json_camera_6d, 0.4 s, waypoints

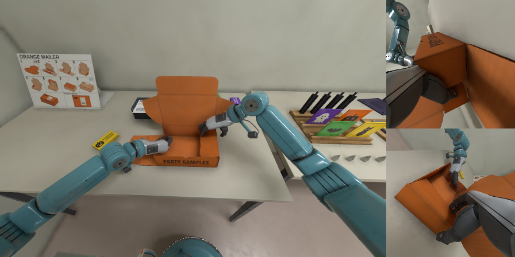R 87 25 562, 1 49 87, -100 -6 5, 67, tips 15 7 125, 22 93 125, 4 86 125. L -130 48 590, 6 -30 95, -100 -5 4, 0, tips 15 -39 124, 20 -52 126, 6 -50 125. Base. Head 5 47. Camera 502, 0 -68 -73
{"right": {"position": [0.087, 0.025, 0.562], "rotation": [-0.076, 0.869, -0.489, -0.997, -0.060, 0.050], "gripper": 0.067, "thumb": [0.015, 0.007, 0.125], "index": [0.022, 0.093, 0.125], "middle": [0.004, 0.086, 0.125]}, "left": {"position": [-0.130, 0.048, 0.590], "rotation": [-0.032, 0.953, 0.301, -0.998, -0.047, 0.045], "gripper": 0.000, "thumb": [0.015, -0.039, 0.124], "index": [0.020, -0.052, 0.126], "middle": [0.006, -0.050, 0.125]}, "base": [0.000, 0.000, 0.000], "head": [0.086, 0.819]}

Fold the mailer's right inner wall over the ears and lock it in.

{"right": {"position": [0.093, 0.055, 0.589], "rotation": [-0.035, 0.872, -0.489, -0.999, -0.026, 0.026], "gripper": 0.050, "thumb": [0.015, 0.021, 0.125], "index": [0.021, 0.086, 0.125], "middle": [0.004, 0.085, 0.125]}, "left": {"position": [-0.130, 0.051, 0.596], "rotation": [-0.035, 0.968, 0.247, -0.997, -0.050, 0.052], "gripper": 0.000, "thumb": [0.018, -0.067, 0.111], "index": [0.019, -0.031, 0.115], "middle": [0.004, -0.042, 0.120]}, "base": [0.000, 0.000, 0.000], "head": [0.085, 0.819]}
